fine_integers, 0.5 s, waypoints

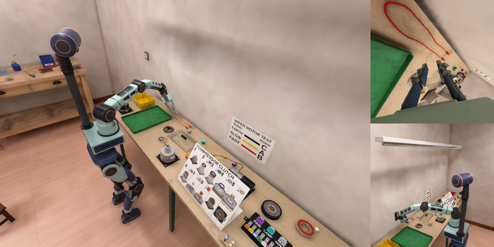R 671 90 92, 8 -69 -72, 77 -42 48, 30. Base. Camera -185 -1107 1048, 52 62 -59, 79 -62 5
67053,9009,9206,21514,10568,-3278,2959,0,0,0

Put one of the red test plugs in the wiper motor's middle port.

68732,1742,7520,17594,15899,-6719,2963,-3,-15,0
